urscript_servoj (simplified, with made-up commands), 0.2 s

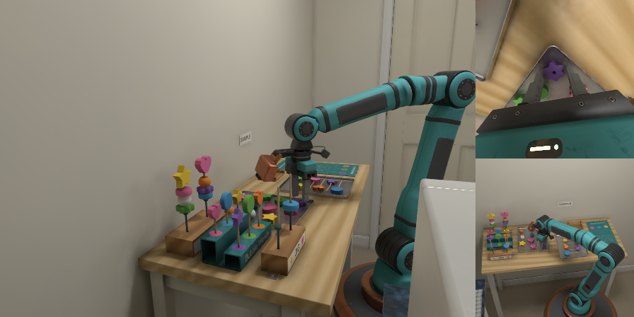R joints -26 -19 123 0 75 -13, 417 177 39, 0 1 -100, -62 78 1, 46. Camera 355 1215 413, 24 -94 -23, -97 -24 -4
servoj([-0.4568, -0.3244, 2.1507, 0.0067, 1.3106, -0.2195])
rq_move(148)

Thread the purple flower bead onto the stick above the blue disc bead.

servoj([-0.4581, -0.3201, 2.1734, 0.0025, 1.2835, -0.2173])
